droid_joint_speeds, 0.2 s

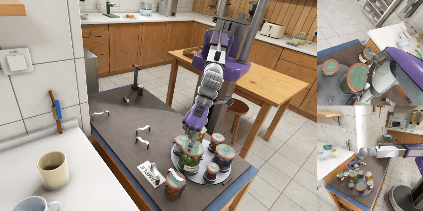R joints -23 90 232 -8 -56 17, 806 314 174, -4 2 -100, 99 15 -4, 60, tips 11 -7 122, 17 103 119, 7 33 70, -8 28 65, -17 31 57. Torso joints 702. Base. Camera 1367 521 674, -69 -49 -54, -63 77 11

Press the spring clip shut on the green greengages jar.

[-0.05, -0.01, -0.020, -0.18, 0.08, 0.09, 0.52, 0.000, 0.000, 0.000, 0.000, 0.000, 0.000, 0.000, 0.000, 0.000, 0.000, 0.000, 0.000, 0.000, 0.000, 0.000, 0.000, 0.000, 0.000, 0.00]
